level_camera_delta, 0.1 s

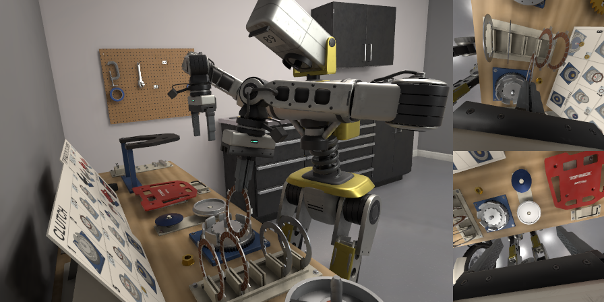R -81 142 904, 0 100 -1, -45 0 89, 110. L 19 220 623, -22 97 -6, -89 -23 -39, 2. Base. Camera 416, -1 22 98, 100 7 0

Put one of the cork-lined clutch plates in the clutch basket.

R500500500 L494492535496505517498 B500500500
